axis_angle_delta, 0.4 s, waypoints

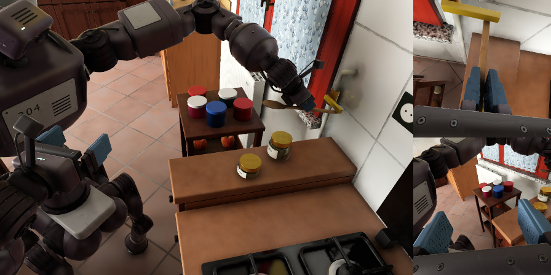R 495 -77 430, -29 95 -7, 95 30 4, 94. L 769 547 263, 47 49 -74, 72 -70 -1, 10. Camera 911 -270 776, -42 63 -65, 83 55 0

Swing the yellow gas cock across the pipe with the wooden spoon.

right position: 0.0 0.0 0.0
left position: -2.6 -2.8 -0.6; rotation: 0.61 -0.79 0.05 1.0; gripper: 0.0
